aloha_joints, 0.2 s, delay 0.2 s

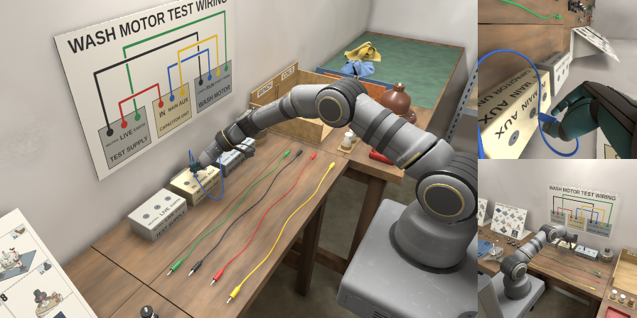R joints 10 65 -1 63 -103 -46 8, 691 7 91, 71 -1 -70, 0 100 -1, 7, tips 14 25 104, 13 53 106, 6 37 59. Torso joints 596. Base. Camera 109 621 742, 46 -66 -60, -83 -56 0
[0.182, 1.131, -0.018, 1.102, -1.800, -0.805, 0.148, 0.09, 0.014, 0.025, 0.104, 0.013, 0.053, 0.106, 0.006, 0.037, 0.059, 0.596, 0.000, 0.000, 0.000]

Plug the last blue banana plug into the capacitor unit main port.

[0.183, 1.139, -0.023, 1.083, -1.807, -0.814, 0.162, 0.09, 0.014, 0.025, 0.104, 0.012, 0.053, 0.106, 0.006, 0.037, 0.062, 0.596, 0.000, 0.000, 0.000]
